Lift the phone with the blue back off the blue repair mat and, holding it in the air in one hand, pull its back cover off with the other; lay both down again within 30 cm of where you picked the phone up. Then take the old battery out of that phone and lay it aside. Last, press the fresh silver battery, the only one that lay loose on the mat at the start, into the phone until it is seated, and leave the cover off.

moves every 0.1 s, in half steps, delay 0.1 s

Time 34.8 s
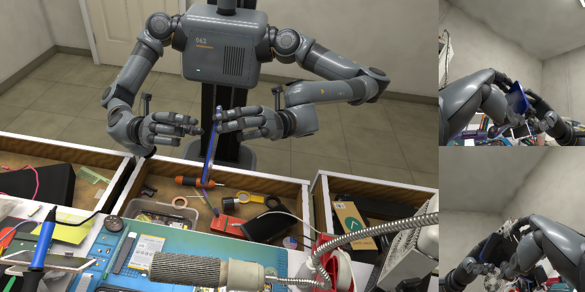C542 R495595368598499483487429431043t517506619i527587620m506544575r487540567e420650466 L508594368404522482503573568068t517493624i528406625m506410625r486457556e621610451

L501498502499496496500
hold
R502500499
R502500499498500501500
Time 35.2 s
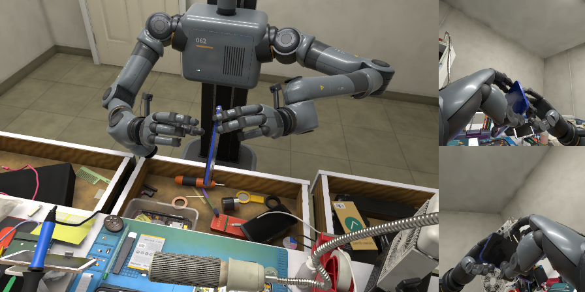C542 R496595368598499483487429431043t517506619i527587620m506544575r487540567e421650466 L508594368405523480503573568068t517493624i528406625m506410625r486457556e622606451

R501500502
hold
hold
R515500496502500499500
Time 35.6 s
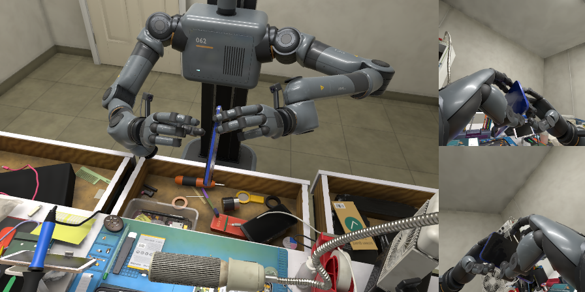C542 R496596368598499483487429431043t517506619i527587620m506544575r487540567e421650466 L508594368405523480503573568068t517493624i528406625m506410625r486457556e622606451

R529502494
R529500494
R519500497
R510500499
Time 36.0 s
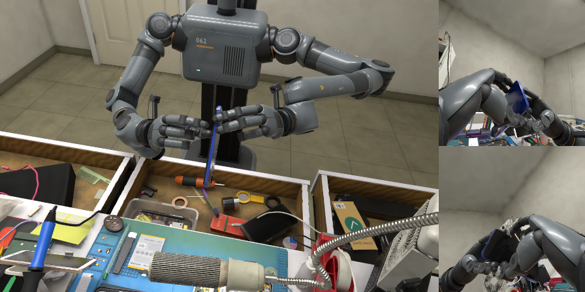C542 R501596367599499483487429431043t517506619i527587620m506544575r487540567e424651464 L508594368405523480503573568068t517493624i528406625m506410625r486457556e622606451

hold
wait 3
R501500502
R503500500
R504498499
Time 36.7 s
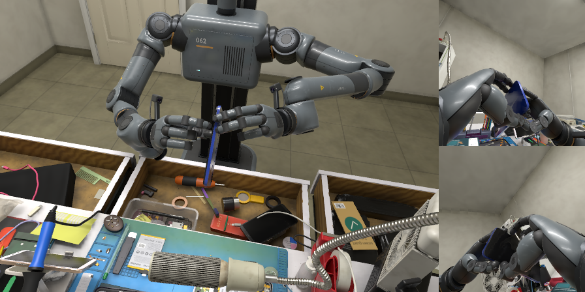C542 R502596367598499483487429431043t517506619i527587620m506544575r487540567e425651464 L508594368405523480504573568068t517493624i528406625m506410625r486457556e622606451

R504498499
hold
R504500502
R506500500
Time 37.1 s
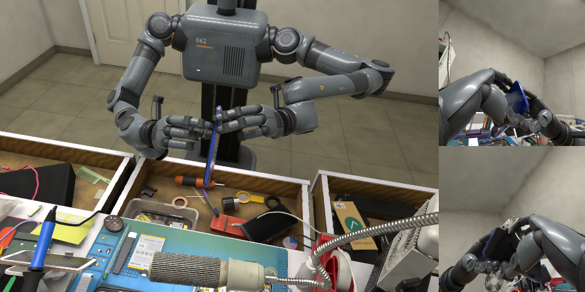C542 R503596366598499483487429431043t517506619i527587620m506544575r487540567e425651464 L508594368405523480503573568068t517493624i528406625m506410625r486457556e622606451

hold
R506500500
hold
R500500500t501500500 L500498500
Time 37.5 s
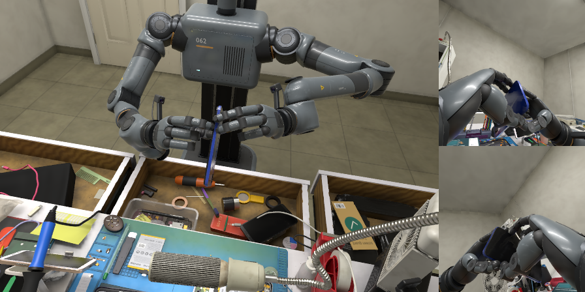C542 R503596366598499483487429431043t517506619i527587620m506544575r487540567e426651464 L508594368405523480503573568069t517493624i528407625m506410625r486457556e622606452

R498498501
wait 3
R501500502
Rt500501500i500499500
R503500500
R504498499t500501499i500498499
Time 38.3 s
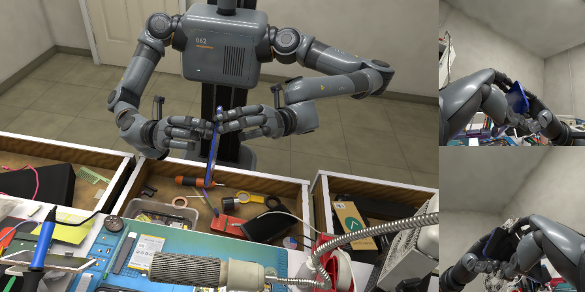C542 R503596366598499483487429431043t517506619i527587620m506544575r487540567e425651464 L508594368405523480503573568068t517493624i528407625m506410625r486457556e622607452

R507498499t500503500i499496500
R507498499t500506500i499494500m500500498r500500498 L498500501
R507498499m500500497r500500497
R510498499
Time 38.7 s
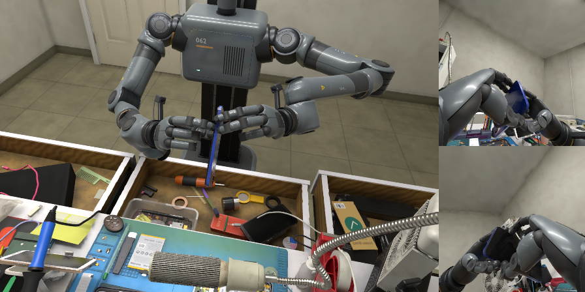C542 R504596366598499483487429431041t516508619i527586620m506544574r487540566e426651463 L509594368405523479503573568069t517493624i528406625m506410625r486457556e622607452

Rm500500497r500500497
Ri500495500m500500497r500501498
hold
hold
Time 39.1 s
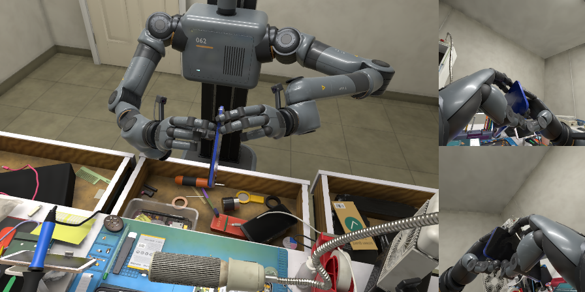C542 R504596366598498482486429431039t516509619i527584620m506544570r487541562e426651463 L509593368405523479503573568069t517493624i528406625m506410624r486457556e622607452

Rt501504499
Rm500500501
Rr500500501
Lt504473497i499518500m499512498
Rt501504500i500494500
Rt501505500
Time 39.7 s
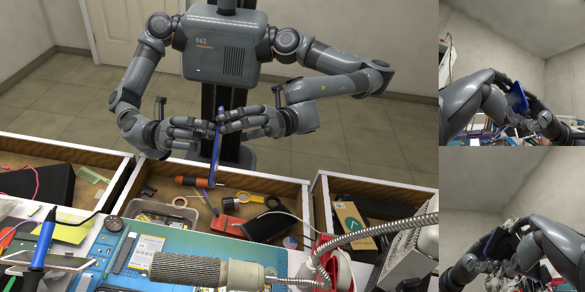C542 R504596366598498483486429431038t517510619i527584620m506544570r487541563e426651463 L509593368405523479503573568069t517493624i528406625m506410624r486457556e622607452

Rt501506499i500493499 Lt505473497i499518500m499512499
hold
Rt501509499i500492499m500500499r500500499
Ri500490499
Rt501510499i499489499
hold
Rt501512499i499488499m500500499r500500499
Rt501513498i499487498
hold
Rt501515498i499485498m500500499r500500499
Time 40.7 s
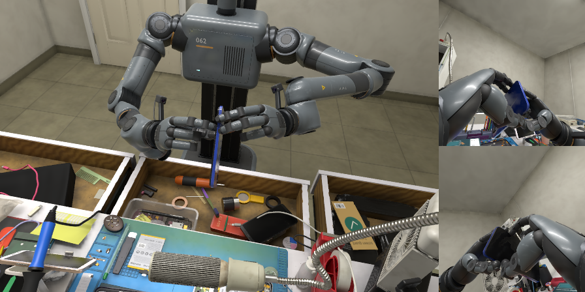C542 R504596366598499483487429430037t516510618i527583620m506544569r487541561e426651463 L509594368405523479503573568069t517494624i528407625m506410624r486457556e622607452

Lt504472497i499517500m499511499
R507500499500498500500t502516498i499484497m500500499
R506500500500494494500
R504500499502490490500t503518498i499482497m500500499r500501499
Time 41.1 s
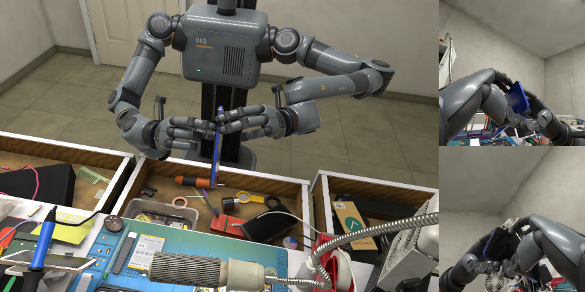C542 R504596366599498484487430430036t516511618i527583619m506544568r487541560e427651463 L509594368405523479503573568069t517494624i528407625m506410624r486457556e622607452

hold
R506500500t503520497i498481496
hold
Rt503522497i498480496m500500499r500500499
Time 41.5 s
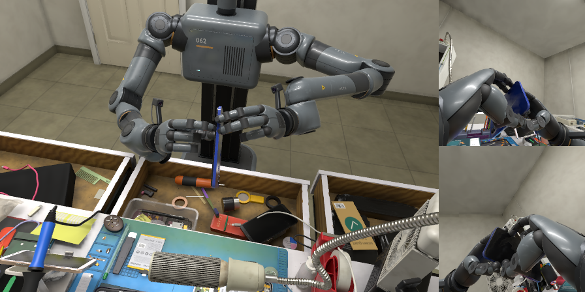C542 R504596366599494488487431429036t515510618i527582620m506544567r487542559e427651462 L509594368405524479503573568069t517494624i528407625m506410624r486457556e622606452

Rt504523496i499479495
Rt504524496i498478495m500501499r500500499
hold
Rt504525495i498476494m500500499r500500499
Rt504526494i498475494m500500499
Rt505527493i498474493
R506498500
R504498502500502503500t505528493i498472492m500500499r500501499
R500498503501504504500t505528492i498470491
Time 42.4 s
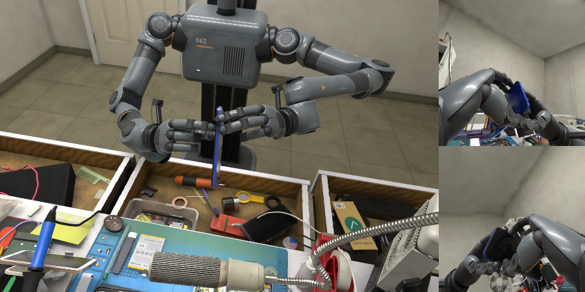C542 R504596366599495488488431429036t515512619i527583620m506545565r487542558e427651462 L509594368405524479503573568069t517494624i528407625m506410624r486457556e622606452

R500498503501506504500
R498498501500506503500
hold
R500498500
